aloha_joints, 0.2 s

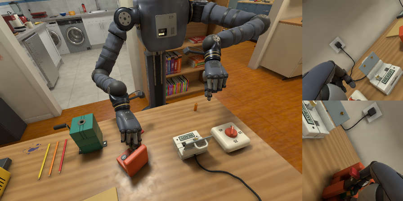R joints 16 38 -13 102 25 -54 -4, 610 -337 57, 35 -23 -91, 90 35 26, 7, tips 15 35 124, 24 57 126, 6 57 125, -10 40 64, -21 39 58. L joints 80 32 -92 113 26 -61 73, 566 -4 167, 31 -14 -94, -85 39 -34, 14, tips 15 -26 125, 15 -67 126, 7 -43 74, -10 -40 66, -21 -39 59. Torso joints 687. Camera 922 -329 513, -75 19 -63, 30 95 -7
[1.394, 0.554, -1.604, 1.967, 0.445, -1.057, 1.280, 0.15, 0.015, -0.026, 0.125, 0.015, -0.067, 0.126, 0.007, -0.043, 0.074, -0.010, -0.040, 0.066, -0.021, -0.039, 0.059, 0.278, 0.657, -0.227, 1.773, 0.436, -0.938, -0.074, 0.07, 0.015, 0.035, 0.124, 0.024, 0.057, 0.126, 0.006, 0.057, 0.125, -0.010, 0.040, 0.064, -0.021, 0.039, 0.058, 0.687]

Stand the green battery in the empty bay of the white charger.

[1.394, 0.554, -1.604, 1.967, 0.445, -1.057, 1.280, 0.15, 0.015, -0.026, 0.125, 0.016, -0.068, 0.126, 0.007, -0.043, 0.073, -0.010, -0.040, 0.066, -0.021, -0.040, 0.059, 0.295, 0.668, -0.222, 1.795, 0.450, -0.972, -0.069, 0.00, 0.017, 0.050, 0.119, 0.022, 0.049, 0.123, 0.006, 0.050, 0.122, -0.010, 0.040, 0.061, -0.020, 0.039, 0.056, 0.688]
